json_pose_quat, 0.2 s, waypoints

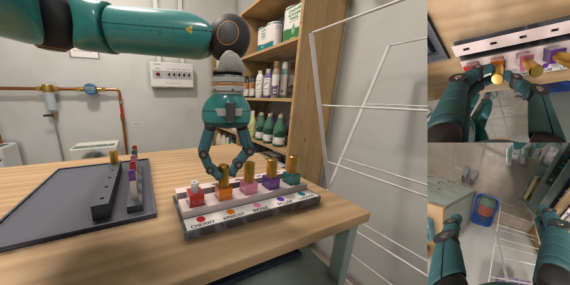R 329 -270 377, 0 0 -100, 0 100 0, 126, tips 0 -75 146, 12 74 147, -12 74 147. L 427 291 96, -1 1 -100, 79 -61 -1, 13, tips 0 16 145, 12 -15 146, -12 -15 146. Base. Head 45 14. Camera 174 67 238, 68 69 -25, 71 -70 0
{"right": {"position": [0.329, -0.270, 0.377], "rotation": [0.000, 0.001, -1.000, 0.000], "gripper": 0.126, "thumb": [0.000, -0.075, 0.146], "index": [0.012, 0.074, 0.147], "middle": [-0.012, 0.074, 0.147]}, "left": {"position": [0.427, 0.291, 0.096], "rotation": [0.006, -0.897, -0.441, 0.001], "gripper": 0.013, "thumb": [0.000, 0.016, 0.145], "index": [0.012, -0.015, 0.146], "middle": [-0.012, -0.015, 0.146]}, "base": [0.000, 0.000, 0.000], "head": [0.792, 0.250]}

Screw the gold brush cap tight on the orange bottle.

{"left": {"position": [0.426, 0.290, 0.096], "rotation": [0.005, -0.978, -0.206, -0.001], "gripper": 0.000, "thumb": [0.000, 0.004, 0.140], "index": [0.012, -0.005, 0.143], "middle": [-0.012, -0.006, 0.143]}, "head": [0.790, 0.250]}
